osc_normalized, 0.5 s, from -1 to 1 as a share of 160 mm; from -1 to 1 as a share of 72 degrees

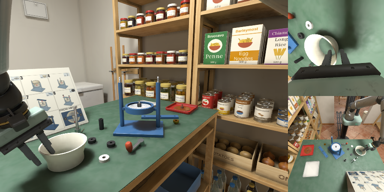R 616 117 50, 3 -34 -94, -9 94 -34, 28. Base. Camera 166 212 292, 65 -73 -22, -75 -66 -2

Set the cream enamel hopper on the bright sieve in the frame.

[0.000, 0.000, -0.003, 0.000, 0.001, -0.007, 1.00, 0.000, 0.000, 0.000]
